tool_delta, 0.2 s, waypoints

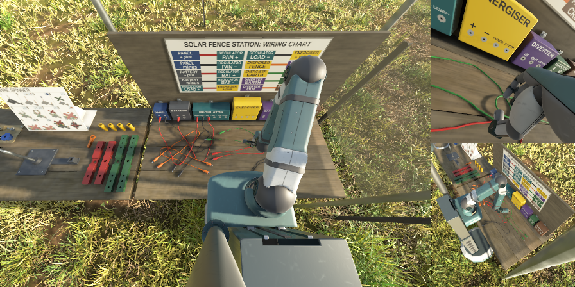R 241 832 421, -13 99 6, 42 0 91, 16, tips 17 25 106, 17 68 108, 7 43 74. Base. Head 0 64. Camera 899, 0 90 44, 100 0 0

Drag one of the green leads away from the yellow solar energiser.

R525503541500499499501t500500500i500500500m500500499 B500500500
